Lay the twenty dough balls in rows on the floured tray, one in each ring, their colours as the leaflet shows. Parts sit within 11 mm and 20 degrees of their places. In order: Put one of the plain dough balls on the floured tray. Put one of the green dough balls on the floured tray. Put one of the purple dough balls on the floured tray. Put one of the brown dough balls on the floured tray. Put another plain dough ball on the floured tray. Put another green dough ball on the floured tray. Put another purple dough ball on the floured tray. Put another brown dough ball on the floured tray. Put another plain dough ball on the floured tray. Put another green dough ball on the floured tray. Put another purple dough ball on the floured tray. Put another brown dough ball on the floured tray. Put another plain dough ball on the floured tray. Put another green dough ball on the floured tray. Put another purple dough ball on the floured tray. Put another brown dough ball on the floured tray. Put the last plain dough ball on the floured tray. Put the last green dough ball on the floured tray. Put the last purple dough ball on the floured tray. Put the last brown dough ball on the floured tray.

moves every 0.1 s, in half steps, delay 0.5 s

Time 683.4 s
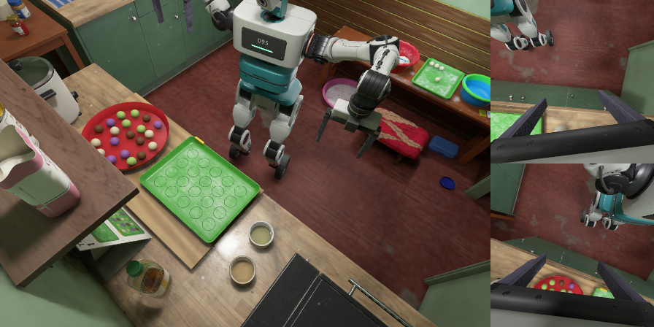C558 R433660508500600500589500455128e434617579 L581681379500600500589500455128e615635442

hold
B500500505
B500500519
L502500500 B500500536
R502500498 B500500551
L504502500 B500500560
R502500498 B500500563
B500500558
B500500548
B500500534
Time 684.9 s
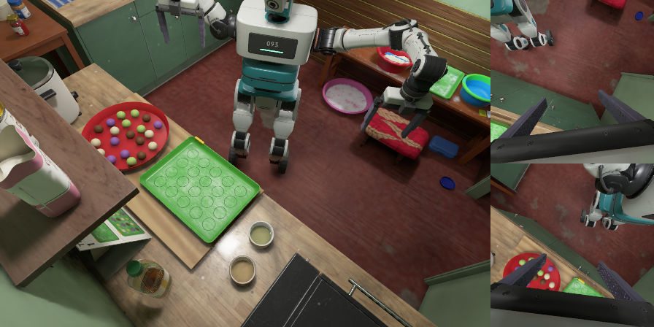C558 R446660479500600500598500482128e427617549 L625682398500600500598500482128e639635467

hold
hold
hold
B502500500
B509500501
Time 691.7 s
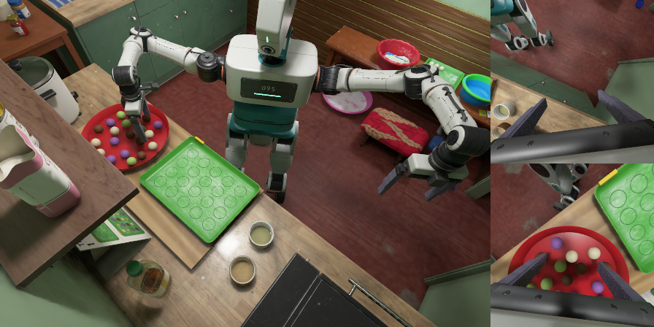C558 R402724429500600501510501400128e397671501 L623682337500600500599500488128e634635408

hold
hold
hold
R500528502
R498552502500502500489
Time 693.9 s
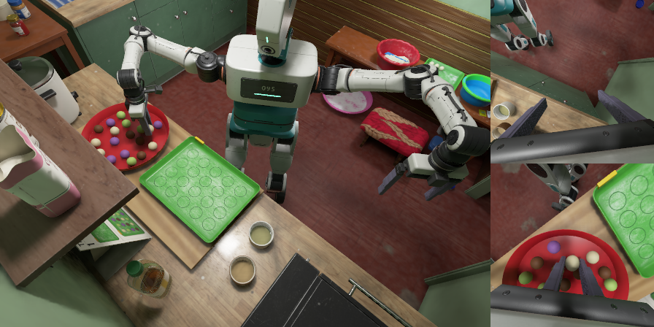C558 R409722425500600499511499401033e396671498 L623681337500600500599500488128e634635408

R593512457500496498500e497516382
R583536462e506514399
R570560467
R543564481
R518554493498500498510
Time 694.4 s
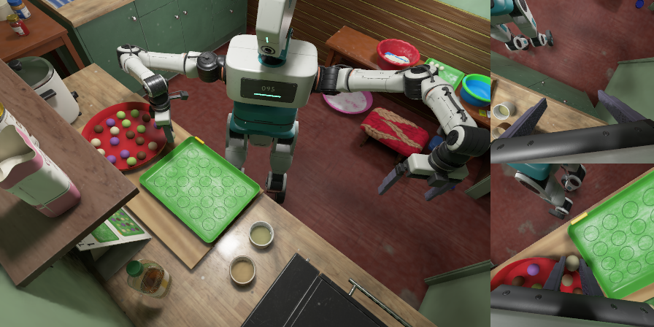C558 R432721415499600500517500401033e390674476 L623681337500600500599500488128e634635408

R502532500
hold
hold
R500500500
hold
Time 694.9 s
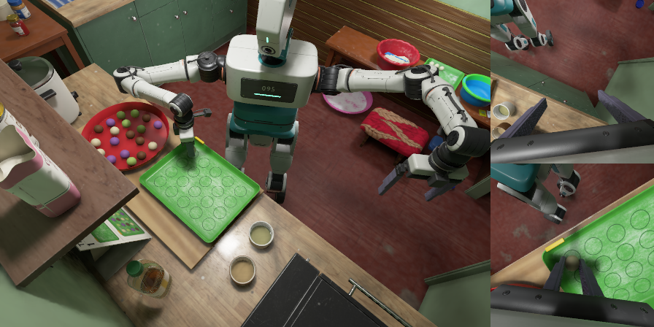C558 R450735406500600500518500402033e392680451 L623681337500600500599500488128e634635408

hold
R500466498
R494434502
R467438517
R436458533502498500500
R419478540502496500500
R413494543500496502500
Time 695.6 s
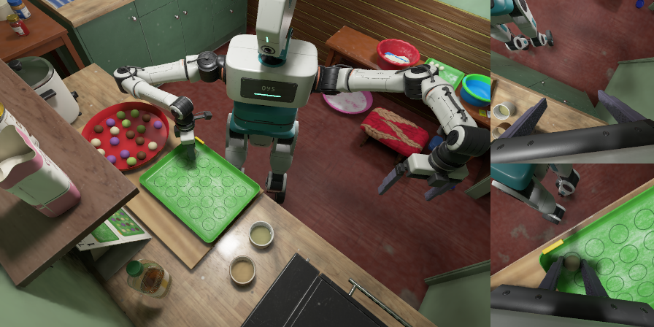C558 R450736407500600500518500402043e392681452 L623681337500600500599500488128e634635408

R411500545500496502500
R413500545500496500500
R413500545500496500500e523488599
R413500545500496502500
R413500543502496502500
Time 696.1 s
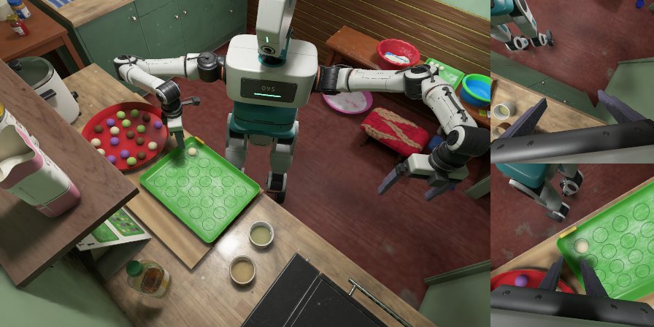C558 R436723413501600500520500402043e390675473 L623681337500600500599500488128e634635408

R411500543502496502500
R411504545500496502500
R419508542e523500540
R446514526
R477520510
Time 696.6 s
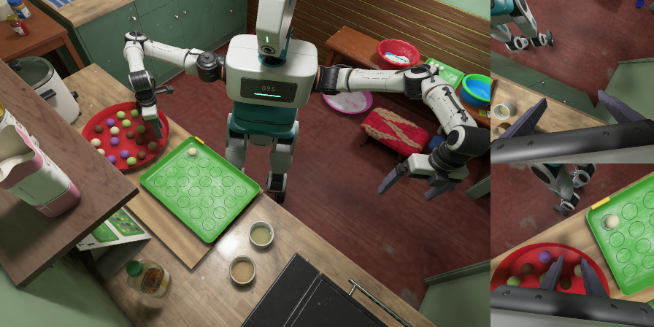C558 R414723424501600499523499403043e395671495 L623681337500600500599500488128e634635408

R494516502
hold
hold
hold
R500528502
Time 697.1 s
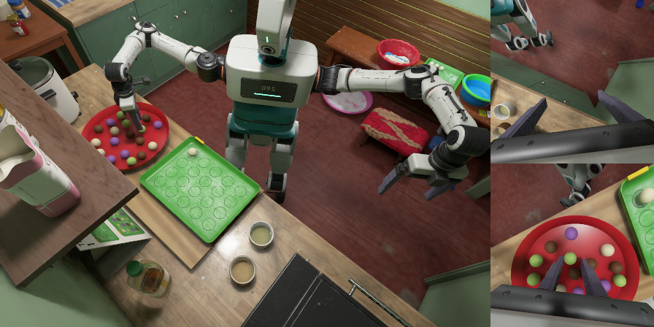C558 R393725435501600499526499403043e401670508 L623681337500600500599500488128e634635408

R502552504500498500489
R502544504
R500524500500500500500
R500510500
R500504500
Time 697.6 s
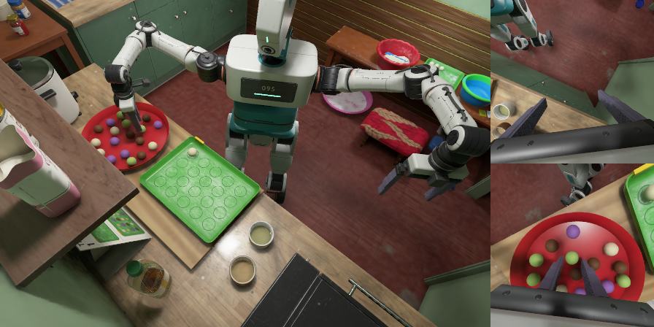C558 R392727435500600500526500403043e401670509 L623681337500600500599500488128e634635408

hold
R500504500500500500497
hold
hold
R500468500
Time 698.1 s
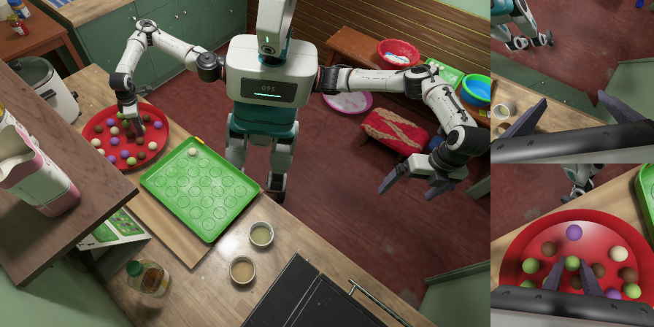C558 R392736436500600500526500404035e402669510 L623681337500600500599500488128e634635408

R506436496e493508488
R537430479
R567444461
R586468449
R594488447
R596498447
R596500447
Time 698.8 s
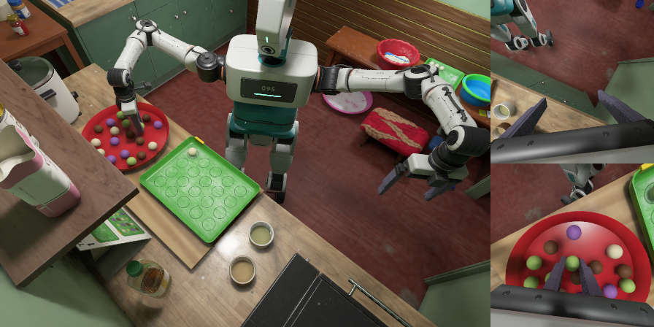C558 R393729435500600500526500404033e402670509 L623681337500600500599500488128e634635408

R598500445
R598500445
R596500445
R596502445e506518365
R596504445e520512368
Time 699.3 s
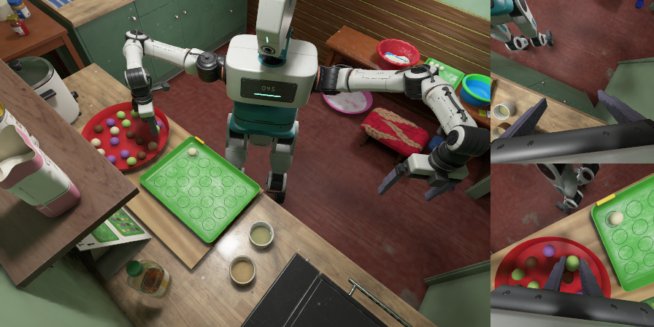C558 R415721423499600500526500404033e393671492 L623681337500600500599500488128e634635408

R592512447e533510377
R585536452
R573558458
R542564475
R515556491500500498511
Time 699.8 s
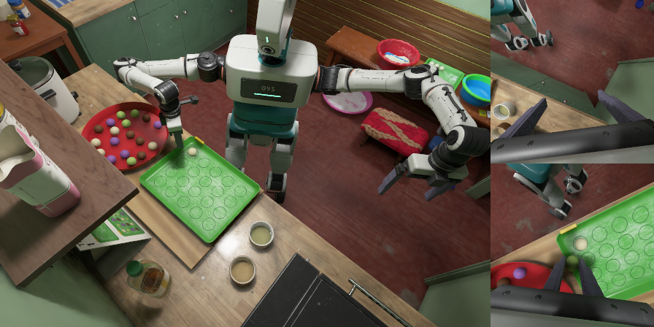C558 R442721408499600500526500404033e391677456 L623681337500600500599500488128e634635408

R502534500
R500512500498500498500
R500502500
hold
hold
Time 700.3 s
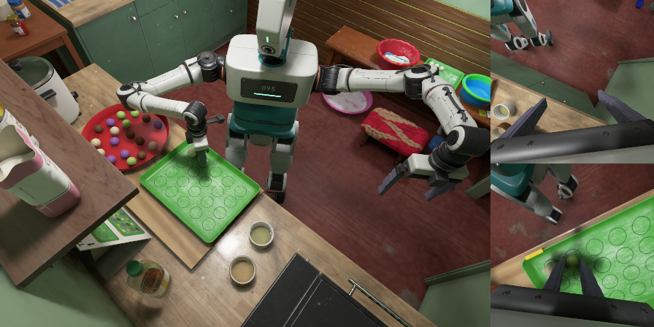C558 R462732396499600501526501404033e400683431 L623682337500600500599500488128e634635408

hold
hold
R500464500
R494432504e496460498
R470436526e479454536
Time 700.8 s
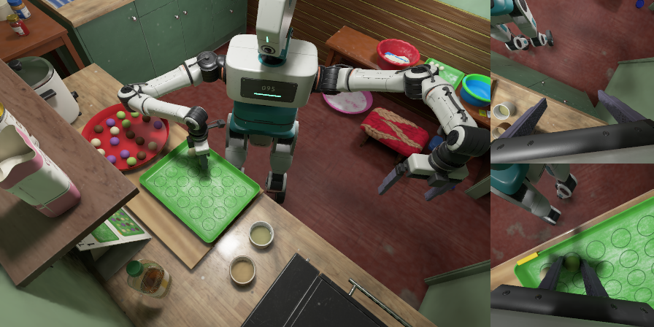C558 R463736396500600500526500404044e399685432 L623681337500600500599500488128e634635408

R440458551e464466579
R425480564
R419494568
R419500570
R419500570
R419500570
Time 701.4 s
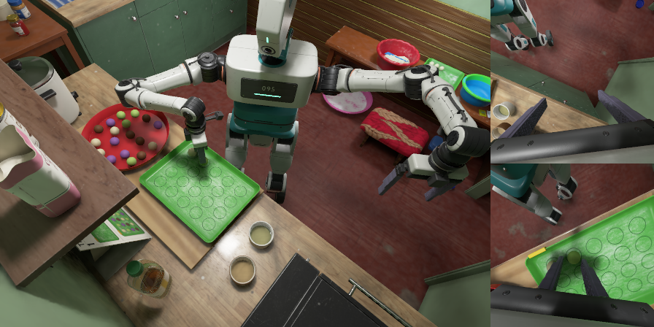C558 R460726398500600500526500404044e397678435 L624682337500600500599500488128e634635408

R419500570
R417500570
R417502570
R419502570
R425506566
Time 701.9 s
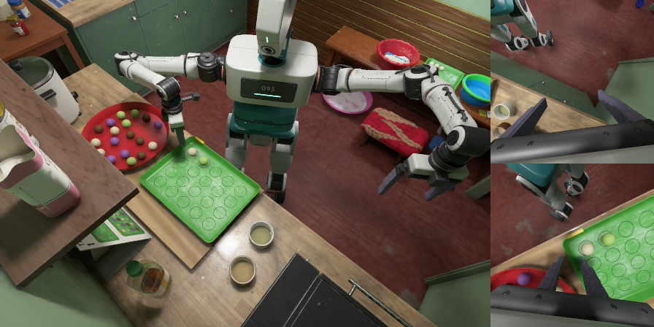C558 R436723418501600499526499404044e391674480 L623681337500600500599500488128e634635408

R449516542
R477522518
R492516505
hold
hold
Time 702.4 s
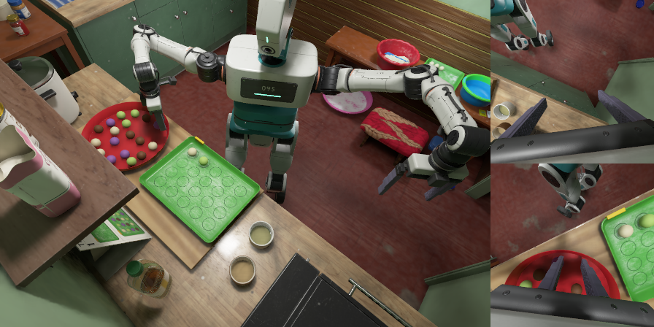C558 R414723438501600499526499403044e404671513 L623681337500600500599500488128e634635408

hold
R502528502e502508502
R502552504500500500488
R500544504
R500524504
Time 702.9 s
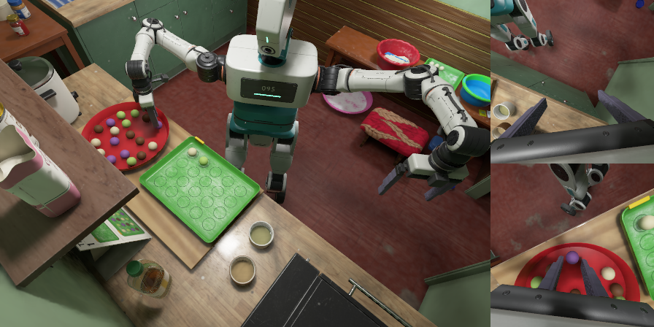C558 R409727442500600500526500404044e406671516 L623681337500600500599500488128e634635408

R502510502
R502504500
hold
hold
hold
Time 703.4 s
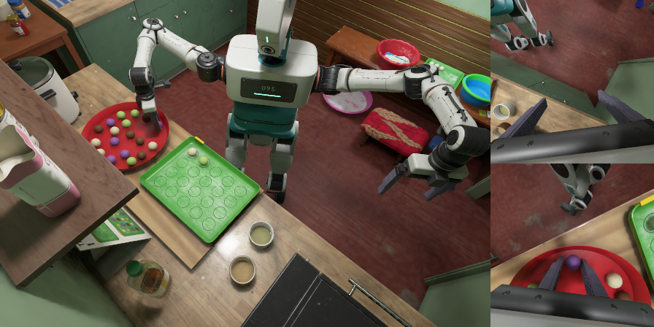C558 R409735442500600500526500404038e407671517 L623681337500600500599500488128e634635408

R500502500
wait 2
R500468500
R504434496
R528430474
R557446452
R571468436
R577488432
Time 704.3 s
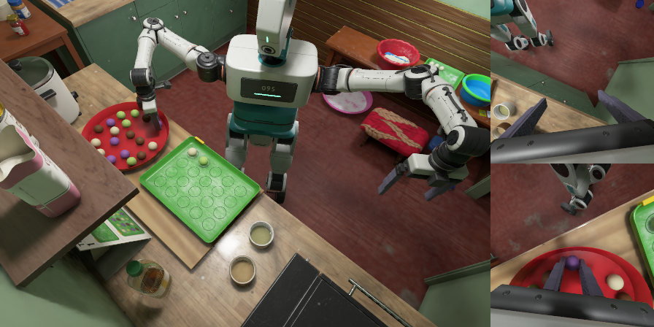C558 R409735443500600500526500404033e407671517 L623681337500600500599500488128e634635408

R579498432
R579500432
R579500432
R579500432
R579500432e507520353
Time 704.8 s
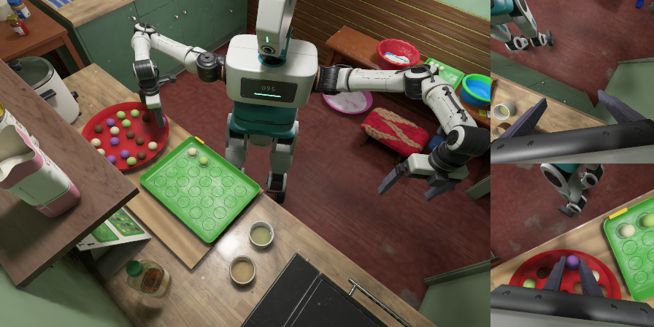C558 R419721433500600500526500404033e398671503 L623681337500600500599500488128e634635408

R579500430e522512360
R579500432e534506371
R579500432e539490385
R579504432e545472402 Le500498500
R575512432e552478412
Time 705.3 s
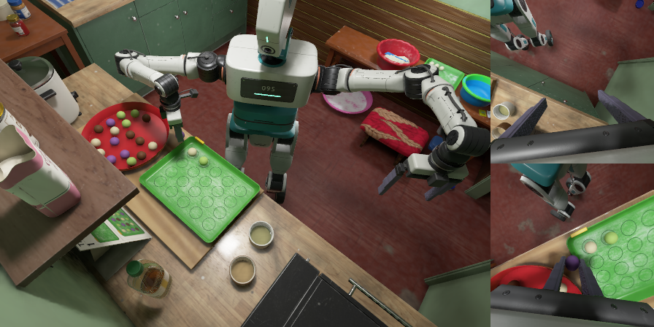C558 R441721415500600500526500404033e390676465 L623681337500600500599500488128e634635408

R568536439e549506426
R558558449e542520443
R536564471
R513556489498500498511
R500534498
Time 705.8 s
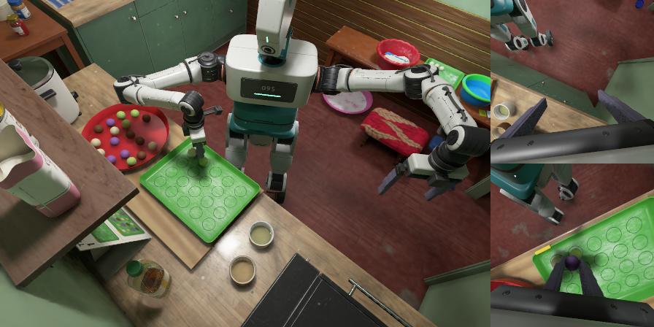C558 R465722394499600501526501403033e403674425 L623681337500600500599500488128e634635408

hold
hold
R500500500
hold
hold
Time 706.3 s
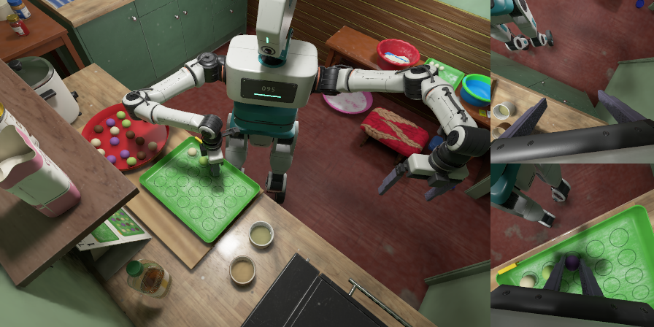C558 R475735386500600501526501403033e409679417 L623681337500600500599500488128e634635408

R500466500
R494434504
R470436524
R441458549
R424480562
R419494566
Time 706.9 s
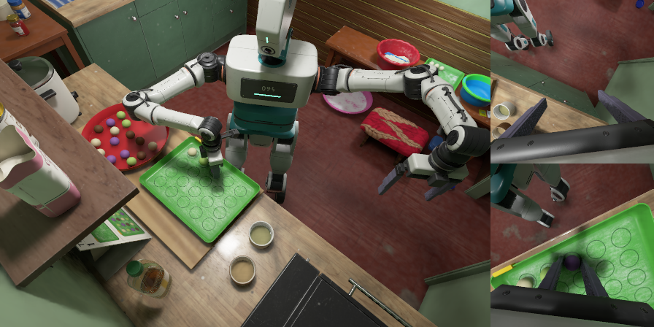C558 R475735386500600500526500403044e409680418 L623681337500600500599500488128e634635408

R419500568
R419500566
R419500568
R419502568
R419502568
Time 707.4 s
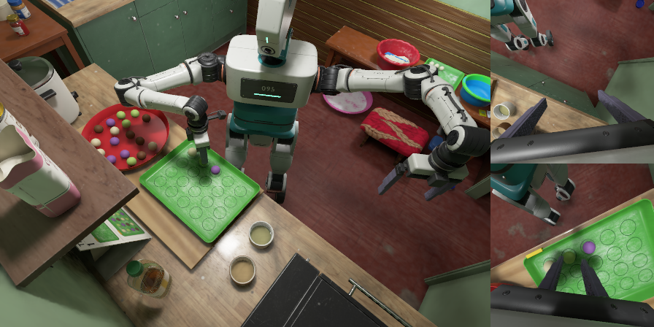C558 R460723398501600499526499403044e397675435 L623681337500600500599500488128e634635408

R419500566
R419500566502500502500
R419500566e529502620
R419500566e540502609
R421500566e550486607
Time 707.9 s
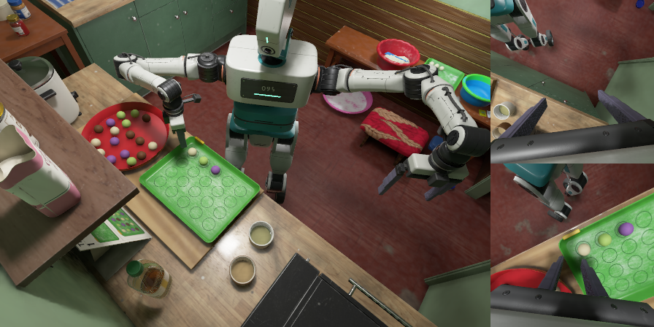C558 R437723416501600499526499403044e390675472 L623681337500600500599500488128e634635408

R419500566e555472598
R419500566e556472580
R419504566e557464568
R424506562e548478553
R449512540e528492530
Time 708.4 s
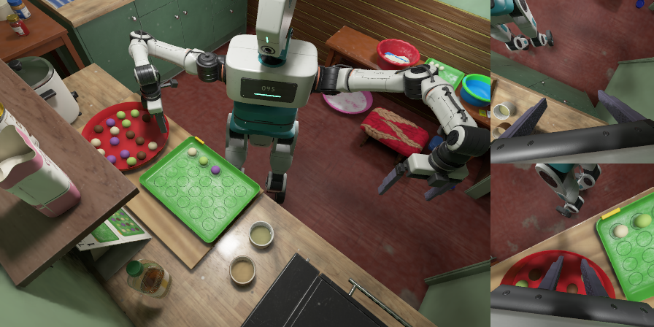C558 R415723434501600500526499403044e399673506 L623682337500600500599500488128e634635408

R477522518
R494516504
hold
hold
hold
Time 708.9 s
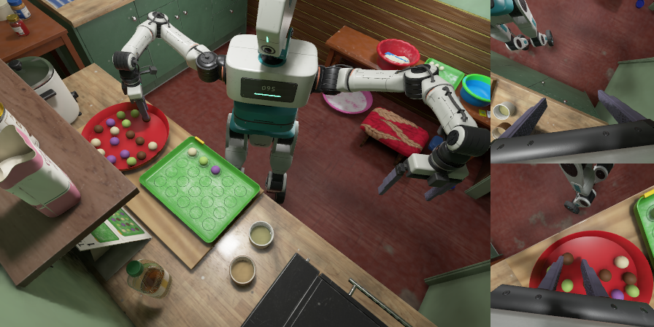C558 R396724450501600500526500403044e411667521 L623681337500600500599500488128e634635408

R500528502
R500554502500500500489
R500546502
R502524500
R502510500
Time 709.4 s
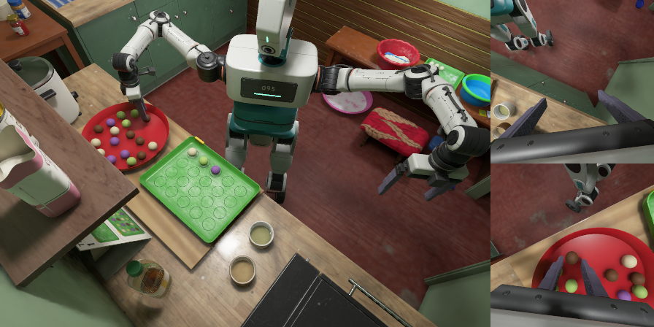C558 R395727451500600500526500403044e413667523 L623681337500600500599500488128e634635408

hold
hold
hold
hold
hold
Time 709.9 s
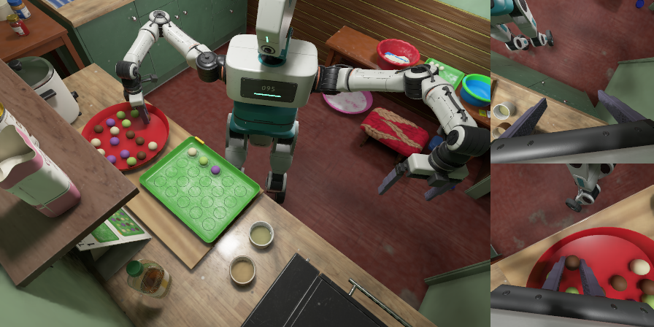C558 R395736451500600500526500403035e413667524 L623681337500600500599500488128e634635408

R500466498
R504434496e496500496
R528430476e480500479
R557446454e465498463
R572468440
R577486434
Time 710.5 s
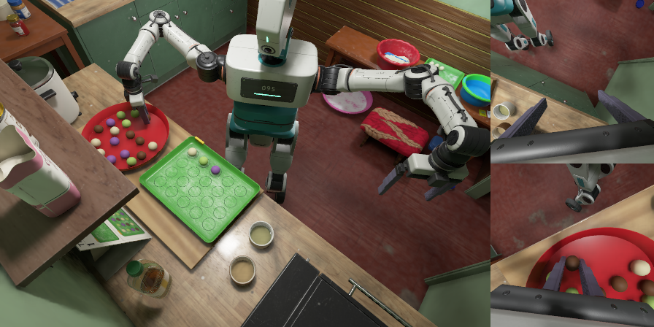C558 R395733451500600500526500403033e413667524 L623681337500600500599500488128e634635408

R581498434
R581500434
R579500434
R579500434
R579500434
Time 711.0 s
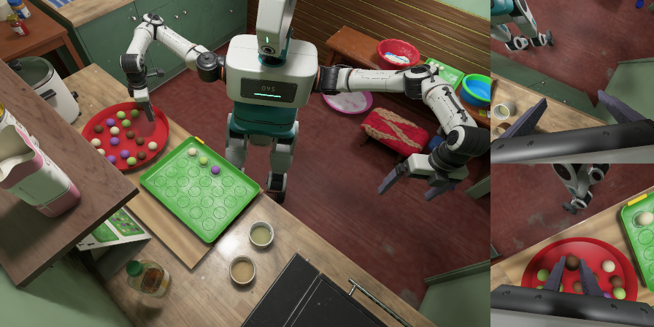C558 R407721441499600500526500403033e407666516 L623681337500600500599500488128e634635408

R579500434
R579502434
R579502434e509536353
R581500434e522518364
R581498434e531496377
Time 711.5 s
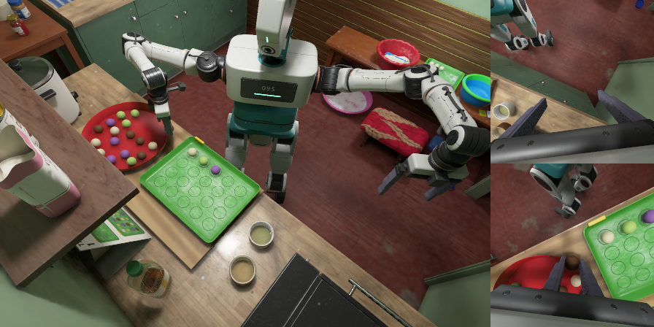C558 R431721421499600501526501404033e391672481 L623681337500600500599500488128e634635408

R579500434e538476393
R579500434e543464407 Le502500500
R579500434e552464412
R579500434e554470420
R579504434e559468427
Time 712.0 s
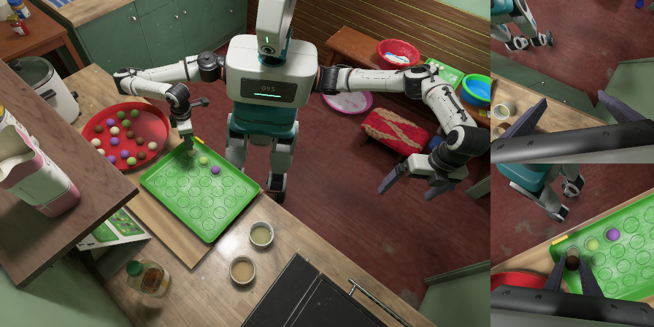C558 R451721405500600501526501403033e393680448 L623681337500600500599500488128e634635408

R577512436
R570536441
R560560449
R536564469
R513556489498500498510
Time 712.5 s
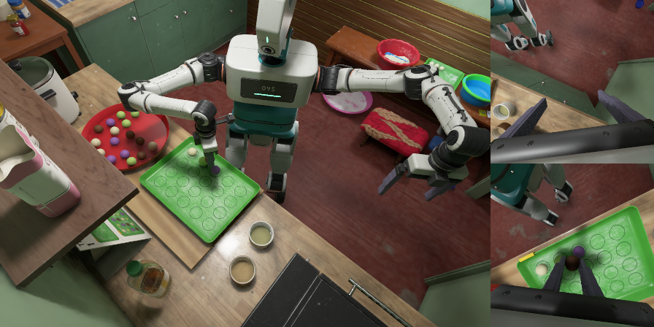C558 R473721387499600501526501403033e406672421 L623681337500600500599500488128e634635408

R502534498
hold
hold
hold
hold
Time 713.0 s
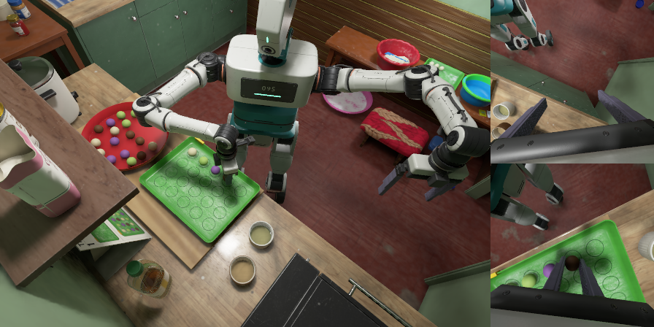C558 R488733375499600501526501403033e421673406 L623682337500600500599500488128e634635408

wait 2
R500466500
R494436502
R465436517
R434458533
R415480540500502500500
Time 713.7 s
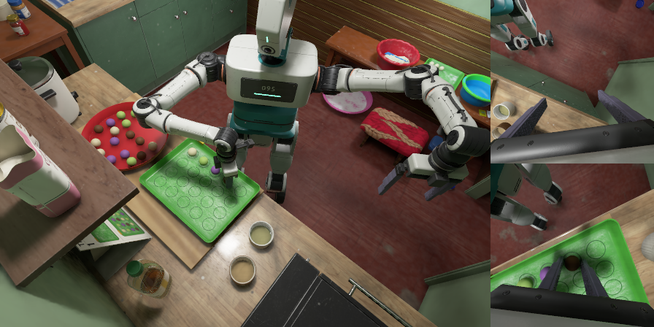C558 R488736375500600500526500403043e421676406 L623681337500600500599500488128e634635408

R411494545500504500500
R411500545
R411500545502502500500
R409500545502504500500
R409500545502504502500
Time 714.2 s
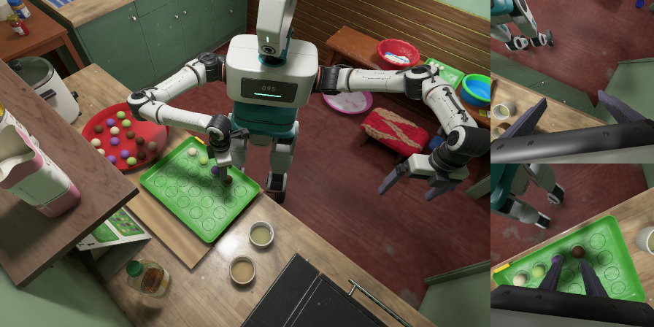C558 R481724378500600500526500403043e415671412 L623682337500600500599500488128e634635408

R411500545502504502500
R411500543
R409500543500502502500
R409500545500504502500
R411500545
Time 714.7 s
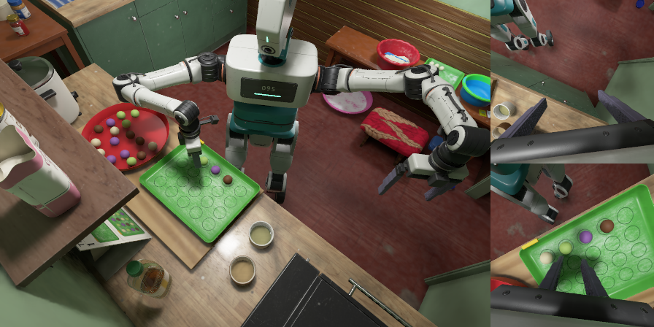C558 R453723392501600499522499403043e395673440 L623681337500600500599500488128e634635408

R411500543502504500500
R409504543
R415508542
R446514528e505504546
R477520512e501506520
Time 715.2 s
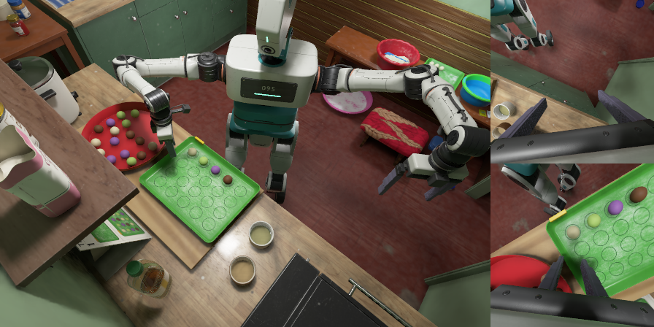C558 R431723402500600499520499402043e390674463 L623681337500600500599500488128e634635408

R494516500e500504506
Re500500500
R500500500
hold
R500504500
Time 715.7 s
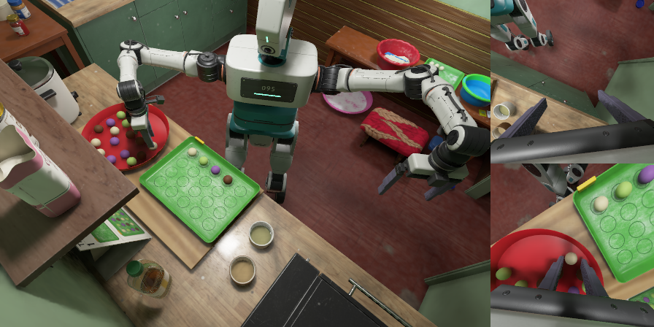C558 R409726413501600500518500402043e391675484 L623681337500600500599500488128e634635408

R502528500
R502550502500500500489
R502544502
R502526500
R500510500
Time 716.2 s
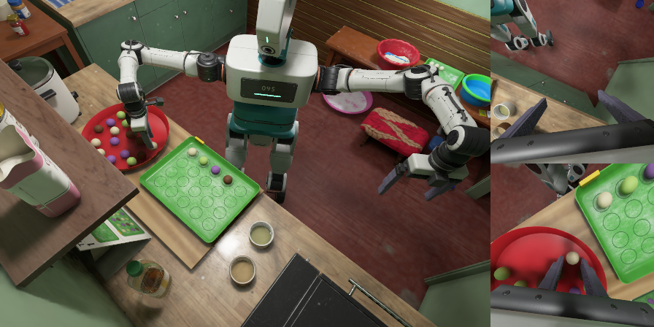C558 R408727413500600500518500402043e391675485 L623681337500600500599500488128e634635408

hold
hold
R500504500500500500497
hold
hold
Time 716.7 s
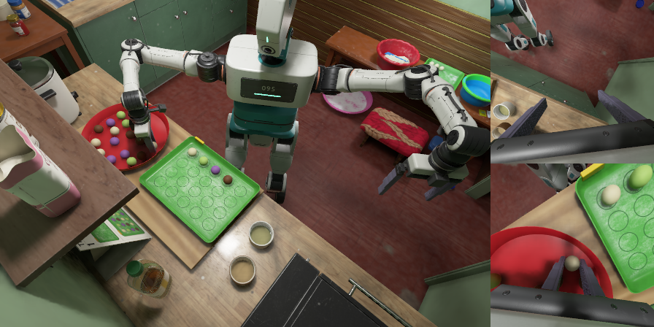C558 R409735414500600500518500402036e392675486 L623681337500600500599500488128e634635408

R500468500
R506436498
R535430481
R567444463
R587468451
R594488447
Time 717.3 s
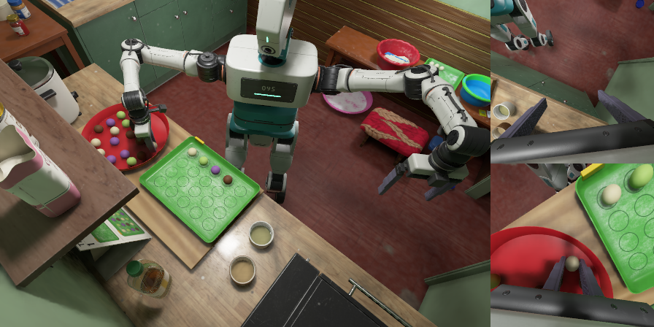C558 R409733414500600500518500402033e392675486 L623681337500600500599500488128e634635408

R596498449e506492395
R596500449e512488397
R596500447e522490392
R596500447e530492393
R596500449e540488397
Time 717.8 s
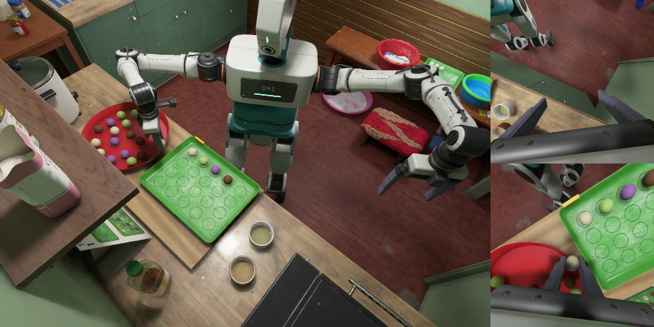C558 R424721405500600500518500402033e390675471 L623681337500600500599500488128e634635408

R596500449
R596498447
R596500447
R596502449
R594502449
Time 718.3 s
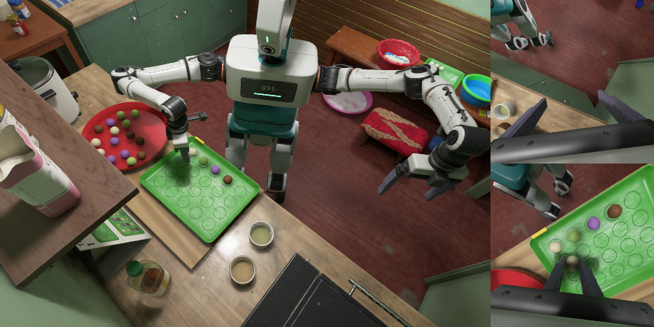C558 R453721390500600501518501402033e397671435 L623682337500600500599500488128e634635408

R594504447
R594512447
R585536454
R569560461
R540566475
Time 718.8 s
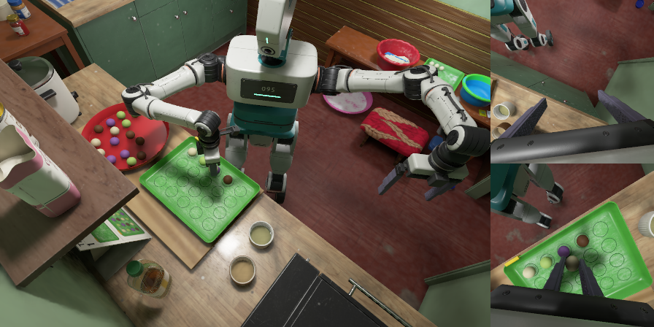C558 R480721376500600501518501402033e416669411 L623681337500600500599500488128e634636408

R515556489498500498511
R502532498
hold
hold
hold
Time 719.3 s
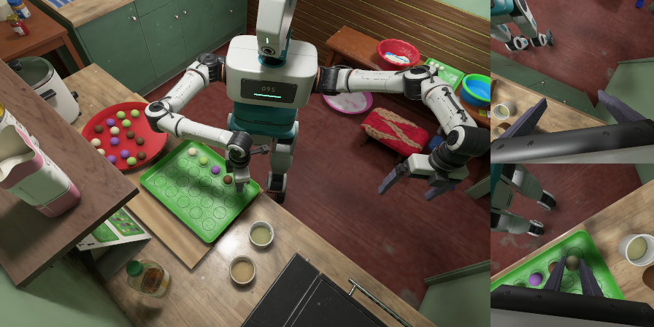C558 R500732365499600501518501402033e435674398 L623682337500600500599500488128e634636408

hold
hold
hold
R500466500
R494434504500502500500
R470436524500506500500
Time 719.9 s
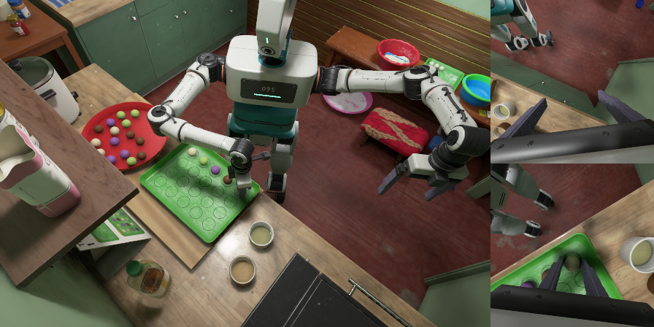C558 R501736364500600500518500402044e434676398 L623681337500600500599500488128e634636408

R439458547500512502500
R422478560500518500500e424484550
R417494564500524500500e418492560
R415500567502526500500
R417502566502528500500
R417502566502528500500
